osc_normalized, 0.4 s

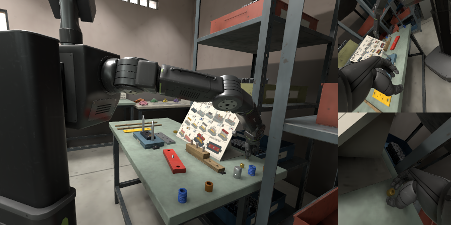R 488 -642 19, 0 0 -100, 98 -22 0, 28, tips 12 19 104, 20 60 105, 5 60 105, -8 33 56, -18 33 50. L 422 259 230, 3 -1 -100, 8 100 -1, 28, tips 13 -19 104, 21 -59 106, 5 -60 106, -8 -34 56, -18 -33 50. Base. Camera -387 -474 372, 94 29 -18, 30 -95 4

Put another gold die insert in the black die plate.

[0.000, 0.000, 0.000, 0.000, 0.000, 0.000, 0.53, 0.000, 0.026, 0.000, 0.000, -0.028, 0.000, 0.000, -0.032, 0.000, 0.000, 0.000, 0.000, 0.000, 0.000, 0.000, 0.000, 0.000, 0.000, 0.000, 0.000, 0.000, 0.29, 0.000, 0.000, 0.000, 0.000, 0.000, 0.000, 0.000, 0.000, 0.000, 0.000, 0.000, 0.000, 0.000, 0.000, 0.000, 0.000, 0.000, 0.000]
